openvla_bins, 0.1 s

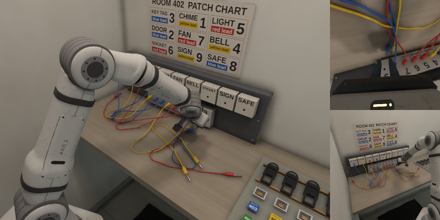R 133 56 935, 22 37 90, -76 -51 39, 20. Camera 608, 2 -85 -53

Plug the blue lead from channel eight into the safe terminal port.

128 128 128 128 128 128 29
